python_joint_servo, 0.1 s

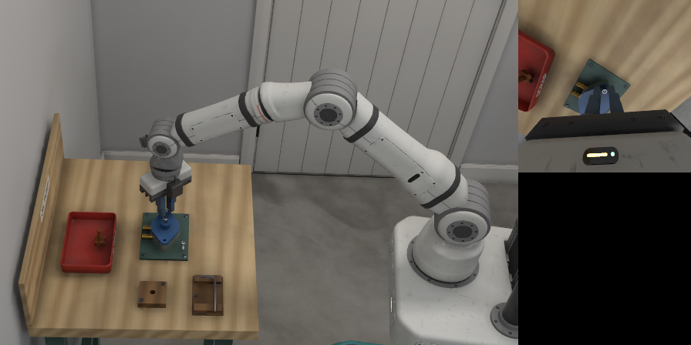R joints 4 48 76 0 56 -139, 706 -41 55, -1 -1 -100, -69 -72 1, 15. Torso joints 495. Camera 493 1197 1427, 1 -71 -70, -99 -10 9
arm.servo_j([0.062, 0.834, 1.334, -0.007, 0.981, -2.432])
arm.gripper.move(0.015)
torso.move(0.495)

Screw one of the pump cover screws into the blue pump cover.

arm.servo_j([0.062, 0.834, 1.333, -0.007, 0.982, -2.432])
arm.gripper.move(0.000)
